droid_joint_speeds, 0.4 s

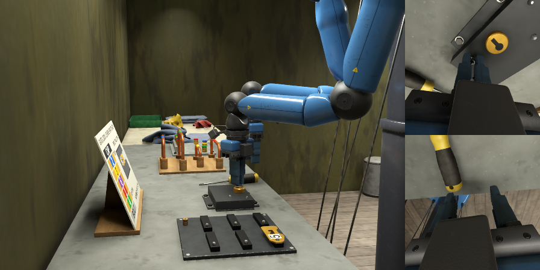R joints 10 -24 120 0 -97 -16, 284 -254 78, 0 0 -100, 9 -100 0, 56. L joints -44 9 84 0 -93 167, 376 -70 51, 0 0 -100, 84 55 0, 9. Torso joints 845. Base. Camera 625 1065 356, -13 -98 -14, -99 13 -1

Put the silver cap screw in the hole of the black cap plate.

[0.00, 0.00, 0.00, 0.00, 0.00, 0.00, 0.41, 0.00, 0.01, -0.02, 0.00, 0.02, 0.00, 1.00, 0.000, 0.000, 0.000, 0.000]
